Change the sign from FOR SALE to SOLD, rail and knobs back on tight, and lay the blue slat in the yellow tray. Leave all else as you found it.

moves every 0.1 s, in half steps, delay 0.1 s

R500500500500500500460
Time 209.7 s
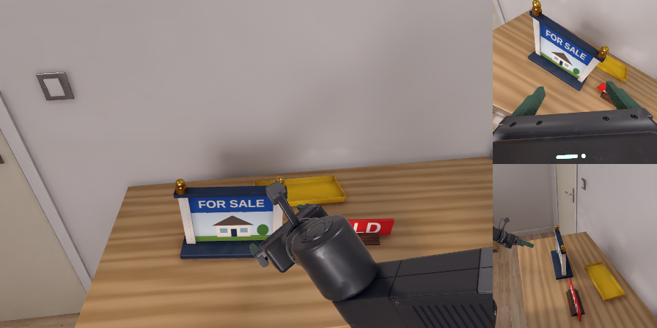C532 R511609359482559578580463547110e578515273

R501498503498504504460
R503498508498510510460
R503498512495520515500
R505496518494530522500
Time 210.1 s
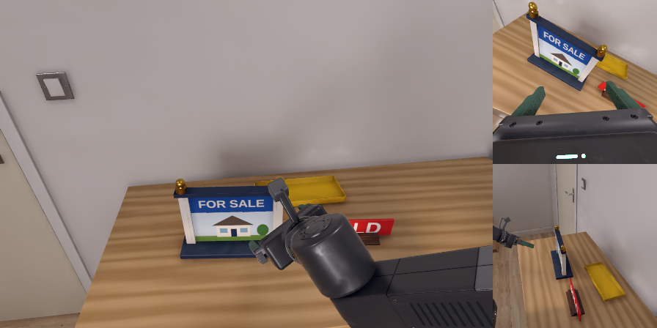C532 R512609360483560578584468543104e578515274

R505496522493536528462
R507494523493540530500
R507494523493540530500
R505494522494540531500
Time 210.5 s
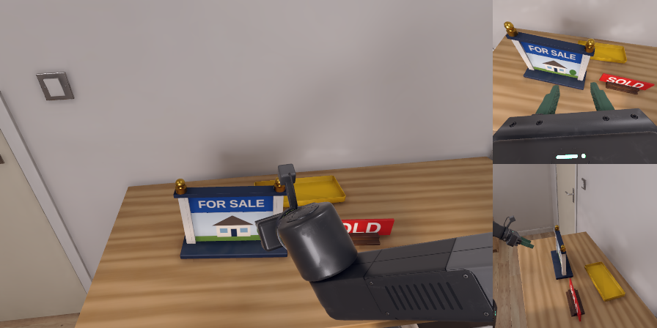C532 R513607365492561579597488520055e574515276

R507496523494542531500
R507494523494542531500
R507496523495542529500
R507496523497542530500
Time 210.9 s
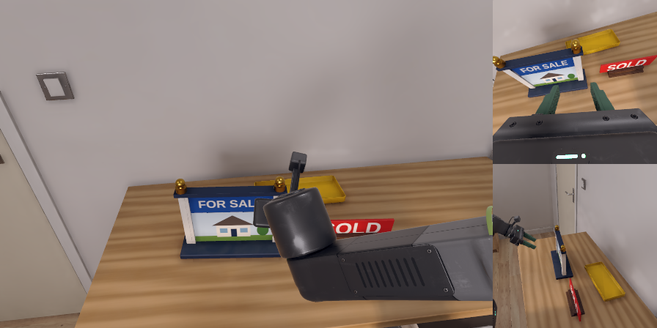C532 R514607369501564577599511489055e570515279

R505494522497542530500
R506494520497544530500
R506494520497544530500
R506496520499544530500
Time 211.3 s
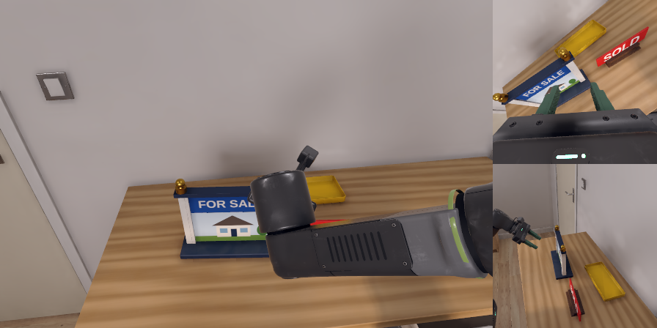C532 R515606374511567573585531458055e566515282

R506496520499544530500
R506496520499546530500
R506496520500546529500
R506494520500546529500
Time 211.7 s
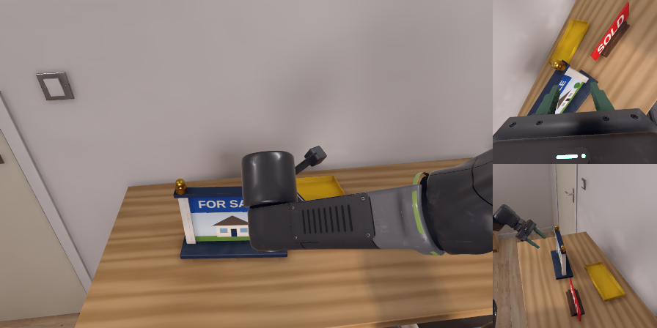C532 R516605379520572567554549431055e560516286

R506494520500546529500
R506496520500546529500
R507496519498546528500
R505496518498546528500
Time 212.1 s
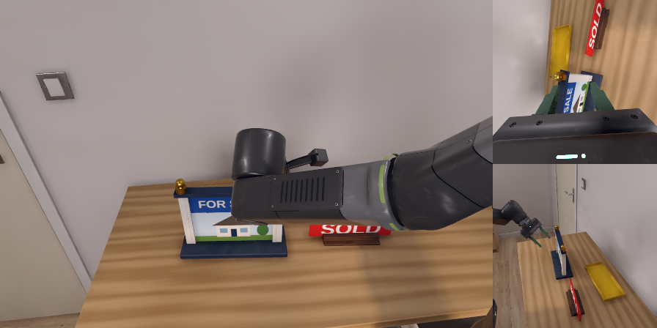C532 R517604384526577558516556418055e556516290

R504494520501548527500
R504496520501548527500
R505496518501548527500
R505496518499548526500
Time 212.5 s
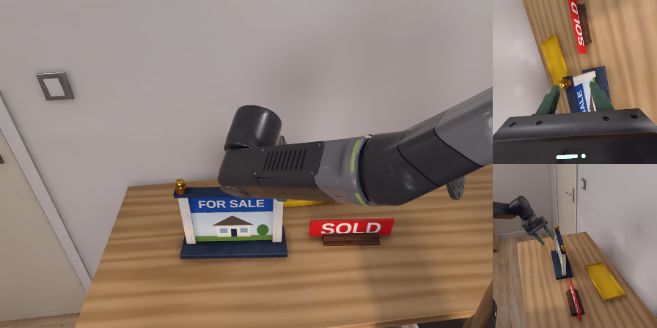C532 R518603388528583548475555420055e553517294

R504496520499548526500
R504494520499548526500
R503494517500548524500
R503494517498548523500
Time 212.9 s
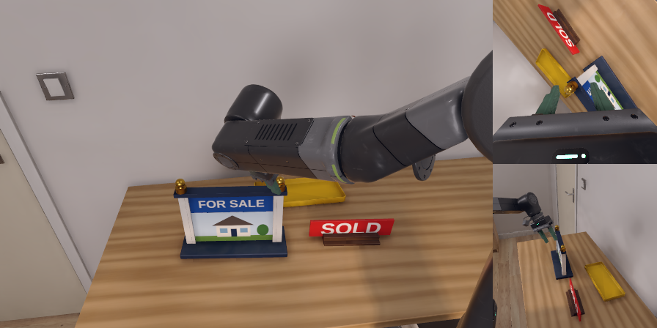C532 R518602392528588538443547433055e551518298

R502494519498548523500
R502496519498548523500
R502496519496548522500
R502494519497548521500
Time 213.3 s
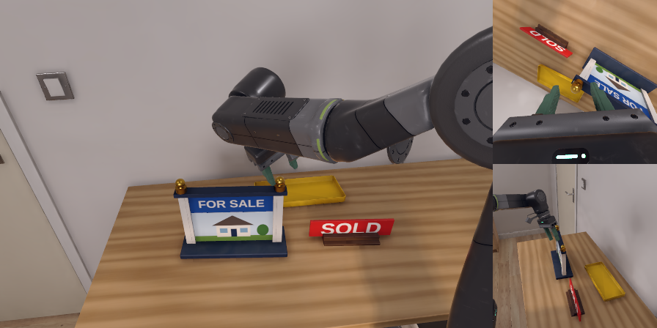C532 R518602396524593527416534458055e549520303

R500494518495546520500
R501494516495546520500
R502494519495546520500
R502494519493546519500
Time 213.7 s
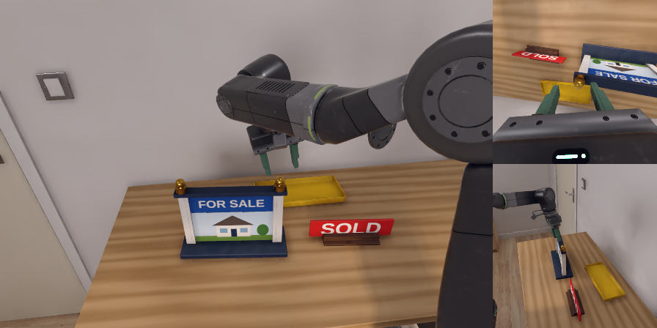C532 R518601400517597517402519489055e548522309

R500494518491544518500
R500494518491544518500
R501494516492544516500
R499494515492540516500
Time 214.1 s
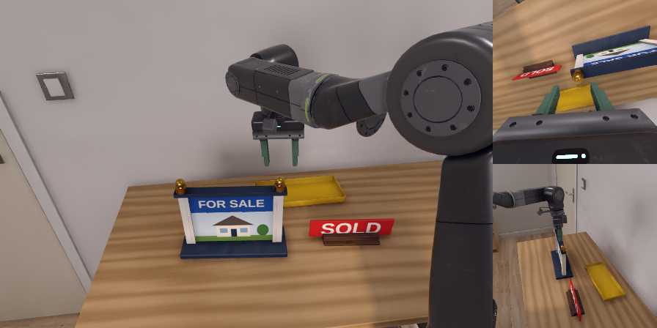C532 R518600404508599506403506522055e547524315

R500494513492532512500
R502496510494524508500
R500496504496514505500
R500496500498506504500
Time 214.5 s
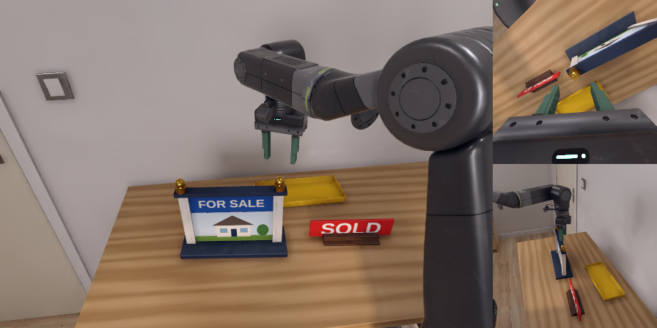C532 R518599407501600500409501542055e547526320

hold
hold
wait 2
R504498495
hold
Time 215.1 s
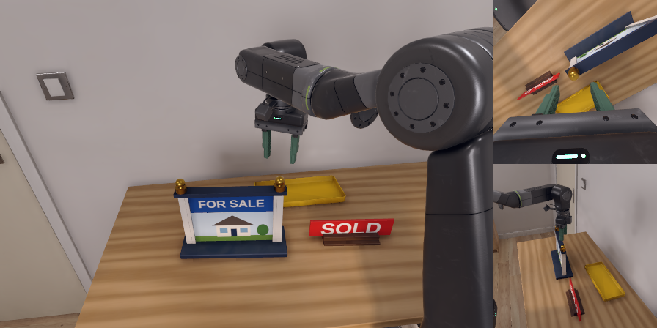C532 R517599407500600500410500544055e547526321

hold
hold
R502508496500506500500
R502518496500516500500
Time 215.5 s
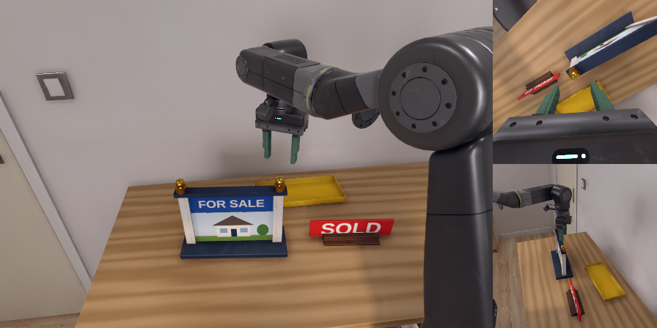C532 R518599407500600500410500544055e547526320

R502532496501524498500
R502544496503532499500
R502550496502536501500
R502550496500538500500
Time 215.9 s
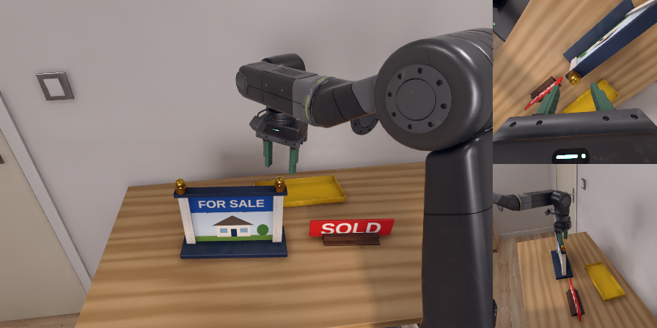C532 R518607407500600500421500561055e547526321

R502550496500536500500
R502546496502534501500
R502534496502526501500
R501524498500518500500
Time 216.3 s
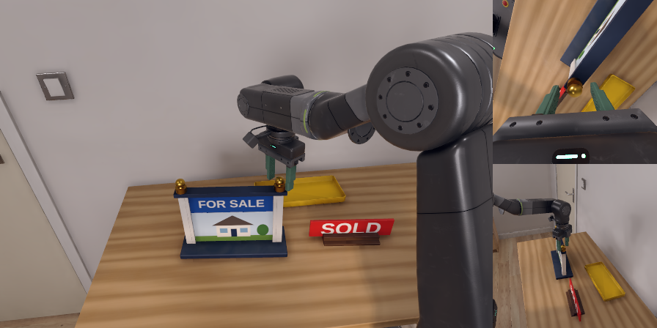C532 R518618406500600500440500580055e545528323

R501512498
hold
hold
R502498496500500500460
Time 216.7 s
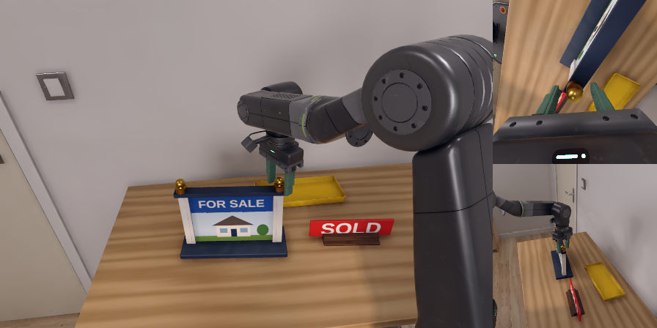C532 R518620406501600500443500582055e545528324

R503498499500500500460
R503498499500500500460
R501498498502500501460
R501498498502500501471
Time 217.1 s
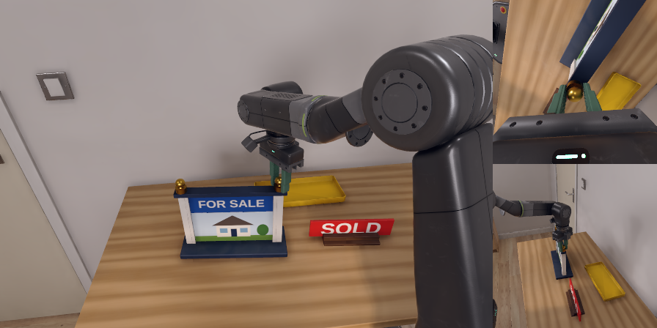C532 R518620406501600500443500582029e545528324

hold
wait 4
R501498498500456500500
R501498498500412500500
R501498498500394500500
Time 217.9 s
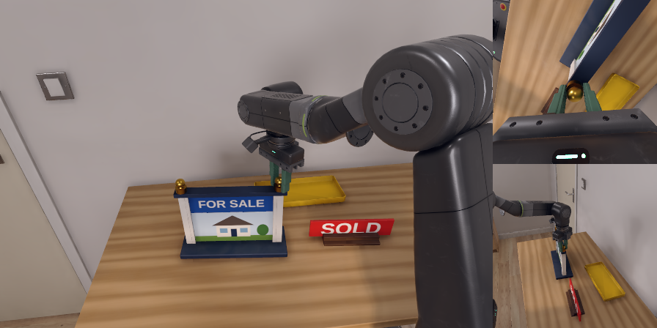C532 R518620406501600500434500575029e545528324

R502498496500394500500
R502498496500394500500
R502498496500392500500
R502498496498392499500
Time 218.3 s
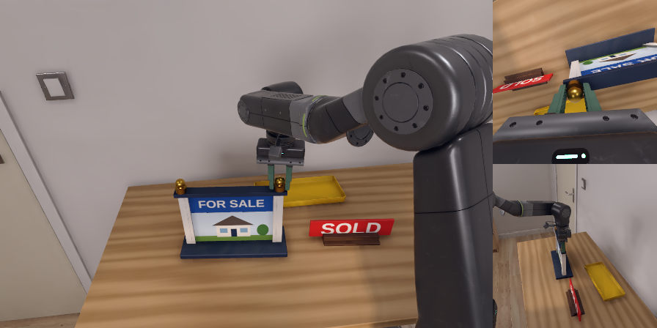C532 R518620407500600501400500507029e545528324

R502498496498392499500
R504498497500392500500
R504498497500392500500
R504498497500392500500
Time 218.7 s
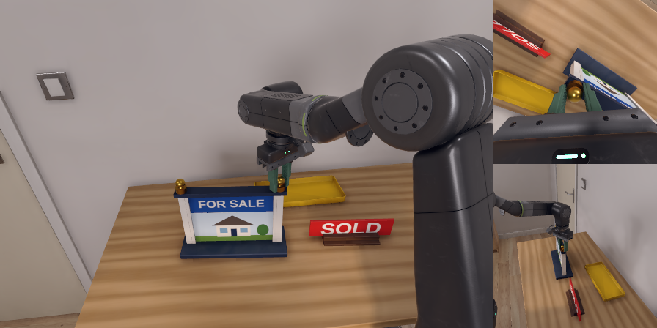C532 R517620406500600500425500433029e545528324

R504498497501392498500
R504498497501394498500
R504498497501394498500
R505498498501392498500
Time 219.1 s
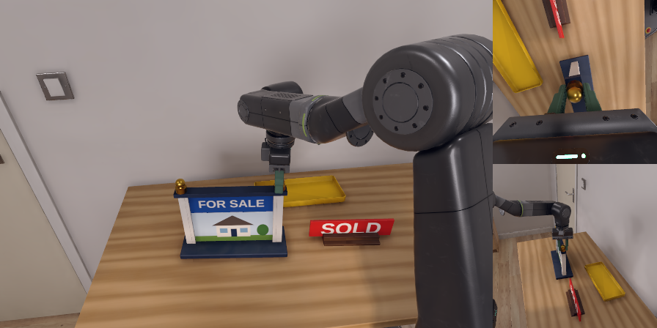C532 R517620406500600500505500400029e545528324

R504498500500392500500
R504498500500392500500
R504498500501392498500
R504498500501392498500
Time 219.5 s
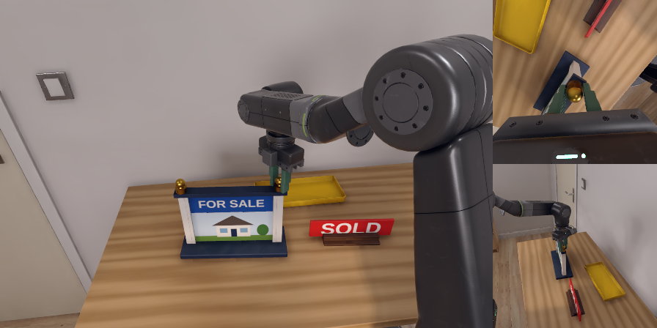C532 R517620406500600500568500426029e545528324

R503498499500392500500
R503498499500394500500
R502498501500400500500
R502498501500436500500
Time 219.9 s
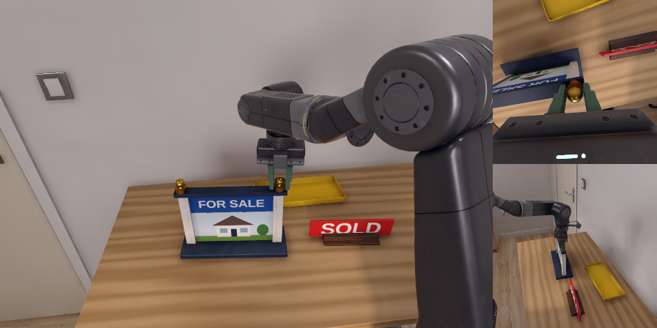C532 R518620406500600500600500496029e545528324

hold
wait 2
R501498498500500500500
hold
hold
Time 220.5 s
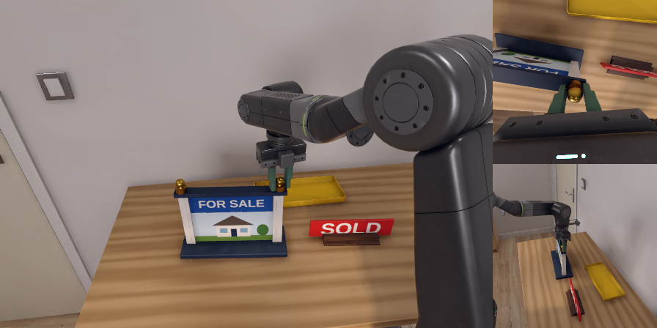C532 R518620406500600500597500525029e545528324

hold
R503498499500494500512
R502498501502498501500
R502498501503538499500
R502498501501584498500
